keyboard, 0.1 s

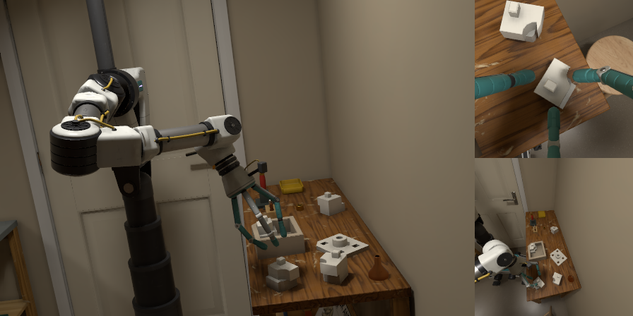R 28 512 1216, 42 88 -22, -76 21 -62, 50, tips 0 -31 199, 27 16 200, -27 16 200. Base. Camera 633, -3 23 97, 99 12 0

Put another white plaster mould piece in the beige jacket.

> d1 f4 s1 i2 j3 x7 thumb 0 2 0 index -2 -1 0 middle 2 -1 0
